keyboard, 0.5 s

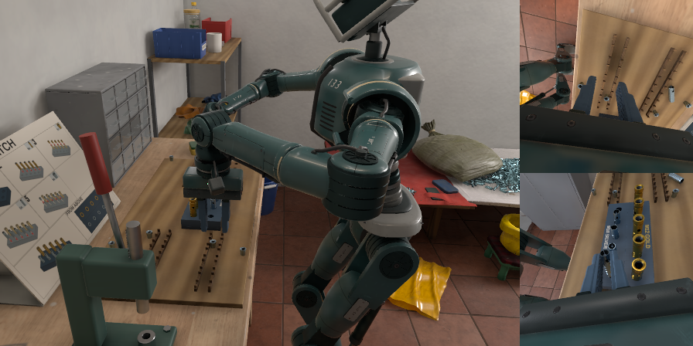R -102 507 1092, 17 54 -82, -98 0 -20, 13. L -80 465 735, 0 100 0, -100 0 7, 32. Base. Camera 598, 1 42 91, 100 -3 0

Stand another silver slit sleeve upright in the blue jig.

R> d1 f13 s2 x13
